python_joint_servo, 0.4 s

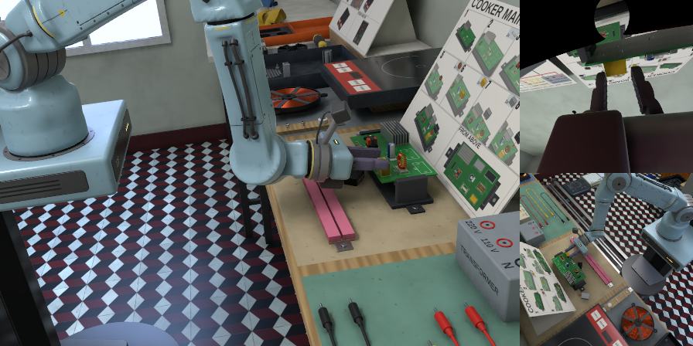R joints 33 62 2 113 -7 -87 -154, 629 -228 71, 98 0 -20, 0 100 0, 32. Torso joints 542. Camera 383 -993 469, 6 89 -45, 99 -12 -10
arm.servo_j([0.574, 1.086, 0.044, 1.970, -0.114, -1.514, -2.685])
arm.gripper.move(0.032)
torso.move(0.542)

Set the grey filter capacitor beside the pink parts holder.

arm.servo_j([0.574, 0.942, 0.093, 2.059, -0.188, -1.274, -2.515])
arm.gripper.move(0.031)
